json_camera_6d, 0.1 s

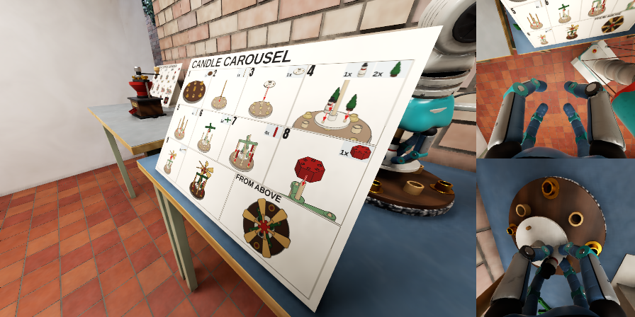R 309 -11 322, 21 73 65, -97 22 7, 17, tips 0 -14 123, 15 0 123, 0 16 123, -15 0 123. L -213 -170 128, 3 80 60, 99 7 -13, 40, tips 0 27 123, 27 0 123, 0 -27 123, -27 0 123. Base. Head 8 27. Camera 1004, 0 -89 -46
{"right": {"position": [0.309, -0.011, 0.322], "rotation": [0.098, 0.651, -0.753, -0.973, 0.223, 0.065], "gripper": 0.017, "thumb": [0.000, -0.014, 0.123], "index": [0.015, 0.000, 0.123], "middle": [0.000, 0.016, 0.123], "ring": [-0.015, 0.000, 0.123]}, "left": {"position": [-0.213, -0.170, 0.128], "rotation": [0.143, -0.597, 0.789, 0.989, 0.066, -0.129], "gripper": 0.040, "thumb": [0.000, 0.027, 0.123], "index": [0.027, 0.000, 0.123], "middle": [0.000, -0.027, 0.123], "ring": [-0.027, 0.000, 0.123]}, "base": [0.000, 0.000, 0.000], "head": [0.143, 0.473]}

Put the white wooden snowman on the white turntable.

{"right": {"position": [0.309, -0.011, 0.323], "rotation": [0.098, 0.651, -0.753, -0.973, 0.222, 0.065], "gripper": 0.015, "thumb": [0.000, -0.015, 0.123], "index": [0.015, 0.000, 0.123], "middle": [0.000, 0.016, 0.123], "ring": [-0.015, 0.000, 0.123]}, "left": {"position": [-0.213, -0.170, 0.128], "rotation": [0.143, -0.597, 0.789, 0.989, 0.066, -0.129], "gripper": 0.040, "thumb": [0.000, 0.027, 0.124], "index": [0.027, 0.000, 0.124], "middle": [0.000, -0.027, 0.124], "ring": [-0.027, 0.000, 0.124]}, "base": [0.000, 0.000, 0.000], "head": [0.143, 0.473]}
